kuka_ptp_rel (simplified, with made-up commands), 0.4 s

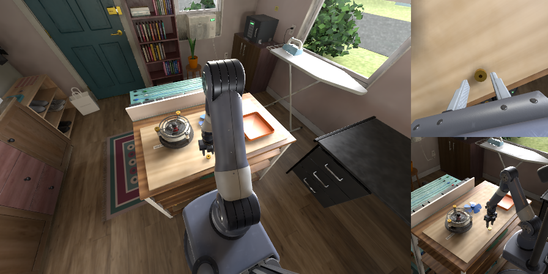R joints 9 46 108 1 26 1, 418 -57 67, -1 1 -100, -20 -98 0, 45. Torso joints 578. Base. Head -22 52. Camera 11 125 797, 57 -23 -79, -37 -93 0

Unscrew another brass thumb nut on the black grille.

PTP_REL {A1 -1.96, A2 -9.78, A3 -5.71, A4 -0.06, A5 15.17, A6 28.91}
